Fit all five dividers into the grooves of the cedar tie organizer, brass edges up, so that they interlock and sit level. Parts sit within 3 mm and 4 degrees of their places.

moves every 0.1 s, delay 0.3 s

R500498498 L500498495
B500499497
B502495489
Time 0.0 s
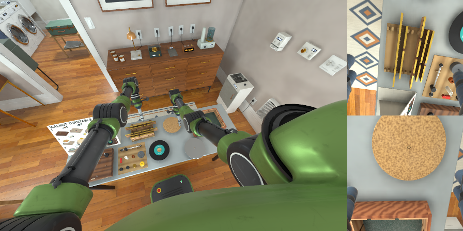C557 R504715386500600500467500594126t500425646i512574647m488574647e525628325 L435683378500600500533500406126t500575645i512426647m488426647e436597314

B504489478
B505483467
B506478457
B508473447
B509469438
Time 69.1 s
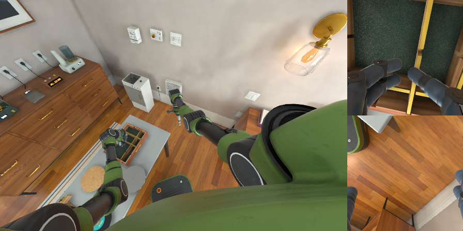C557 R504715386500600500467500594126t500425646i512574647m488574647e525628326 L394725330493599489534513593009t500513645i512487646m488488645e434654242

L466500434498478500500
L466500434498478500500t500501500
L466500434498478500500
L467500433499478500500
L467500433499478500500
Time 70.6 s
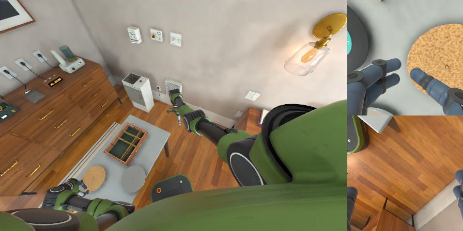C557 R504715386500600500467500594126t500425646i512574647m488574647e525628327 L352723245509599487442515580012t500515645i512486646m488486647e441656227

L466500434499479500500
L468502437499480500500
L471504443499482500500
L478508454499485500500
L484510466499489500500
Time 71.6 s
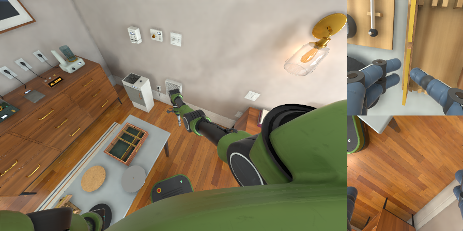C557 R505715387500600500467500594126t500425646i512574647m488574647e526628327 L329727201516598493411518542012t500515645i512486646m488486647e417652220

hold
L502503500
L503509500
L503516500500499500500
L503519500
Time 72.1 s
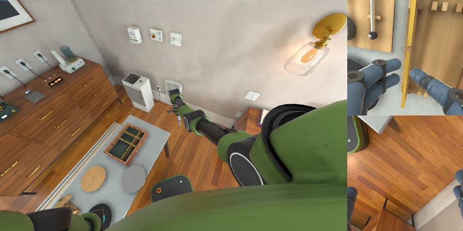C557 R504715386500600500467500594126t500425646i512574647m488574647e525628327 L329727200516598493411518542012t500515645i512486646m488486647e417652220

L502518500t500496500i500505500m500505500
L501515500
L501510499i500505500m500505500
Lt500496501i500505500m500505500
Lt500501500i500505500m500506500
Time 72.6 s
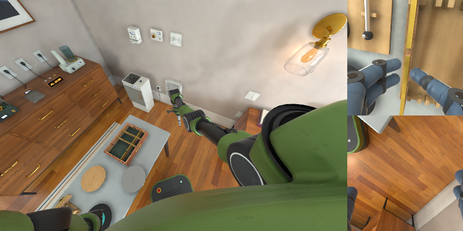C557 R504715386500600500467500594126t500425646i512574647m488574647e525628327 L330735201516598493411518541009t500514645i512488647m488488647e416651220

Lt500497499i500503499m500503499
Lt500488494i500509496m500509495
Lt500479489i500514493m500514492
Lt500478487i500516491m500516491
Lt500479489m500517492
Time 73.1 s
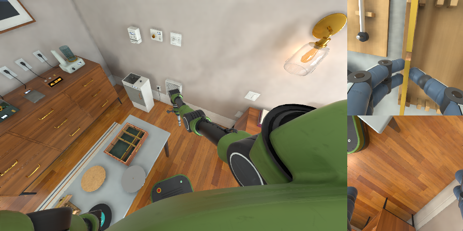C557 R504715386500600500467500594126t500425646i512574647m488574647e525628327 L330737201516598493410518541003t500512646i512493647m488493647e415651220

hold
Li500517492
hold
L502499500
hold
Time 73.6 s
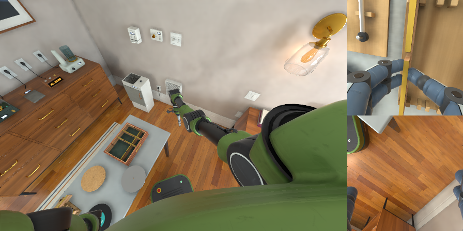C557 R504715386500600500467500594126t500425646i512574647m488574647e526628327 L330737201516598493410518541000t500510644i512493646m488493646e415651220

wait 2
L501484499
L502468501
L505452506500503501500
L510448516500506500500
L519456534500513500500
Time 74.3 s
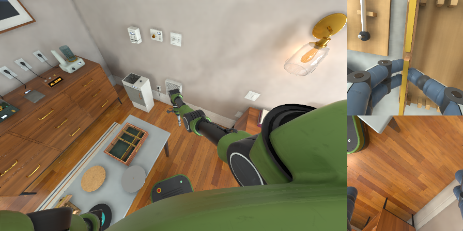C557 R505715386500600500467500594126t500425646i512574647m488574647e526628327 L330732201516598493410518541000t500510644i512493646m488493646e417652220

L528470550500519500500
L534485562500523500500
L536493565500525501500
L536497566500525501500
L537499566500525501500
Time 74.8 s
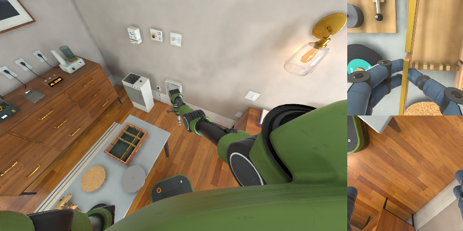C557 R504715387500600500467500594126t500425646i512574647m488574647e525628327 L336717213514599490418517555000t500510644i512493646m488493646e426654224

L537500566500525501500
L537500565500525501500
L536500565500525501500
L536500566501525500500
L536500566501525500500
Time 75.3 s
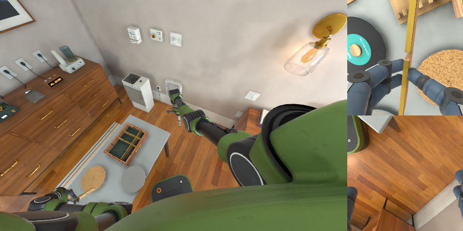C557 R504715386500600500467500594126t500425646i512574647m488574647e525628327 L351715242507598484444517581000t500510644i512493646m488493646e442656227

L536500566501525500500
L536500565501525501500
L536500566501525501500
L536500566502525501500
L536500566502525500500
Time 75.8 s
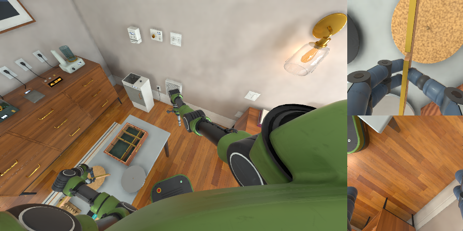C557 R504715386500600500467500594126t500425646i512574647m488574647e525628327 L367715273498598482481517597000t500510644i512493646m488493646e447655225

L536501566502525500500
L535501565501524500500
L534502562501523500500
L531503556501521500500t500481490i500517491m500518491
L525507546502517500500
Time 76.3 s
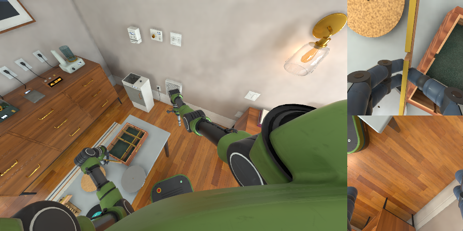C557 R504715386500600500467500594126t500425646i512574647m488574647e525628327 L382716302491598485517517597000t500510644i512493646m488493646e442656229

L518510534502513500500
L511508519
L506504508501504500500
hold
hold
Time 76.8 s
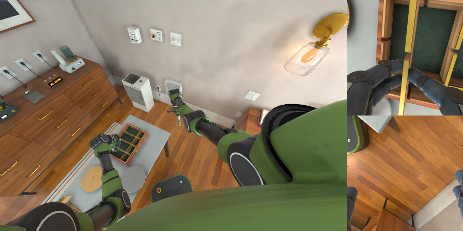C557 R504715386500600500467500594126t500425646i512574647m488574647e525628326 L391718320487598488539516591000t500510644i512493646m488493646e437655236

hold
hold
L500500499
L499500499
L499500499
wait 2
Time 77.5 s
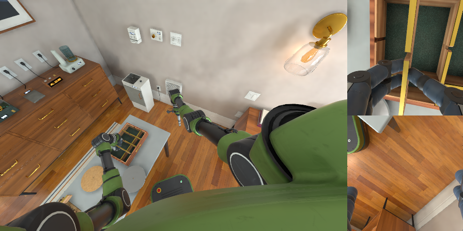C557 R504715386500600500467500594126t500425646i512574647m488574647e525628326 L392719322487598489541516590000t500510644i512493646m488493646e437655237

hold
L499500499499499500500
L499502499498499499500
L499504499
L500506499
L500506499
